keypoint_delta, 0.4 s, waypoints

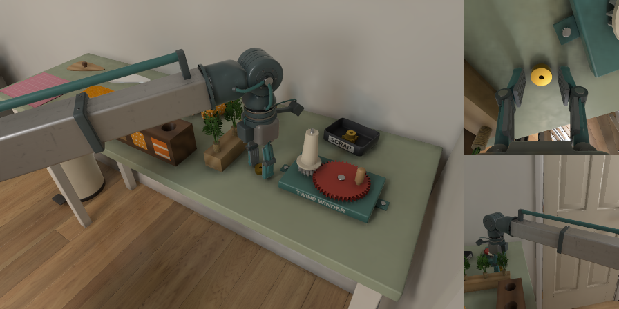R 33 472 536, 0 100 0, 51 0 -86, 43. Base. Camera 492, -4 63 77, 100 7 0

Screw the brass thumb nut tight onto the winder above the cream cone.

R500502500511501482489501518 B500500500
